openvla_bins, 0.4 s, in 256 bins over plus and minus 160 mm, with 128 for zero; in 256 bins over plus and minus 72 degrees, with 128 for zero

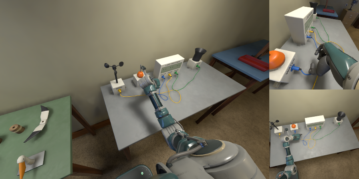R 135 -39 802, -15 22 96, 96 -21 20, 19, tips 17 23 107, 17 70 108, 7 43 72, -10 41 62, -22 39 57. Base. Head -24 48. Camera 647, 0 -67 -74

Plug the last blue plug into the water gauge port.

187 134 92 128 128 128 50 128 128 128 128 128 128 128 128 129 128 128 130 128 128 130 128 128 128 128 128
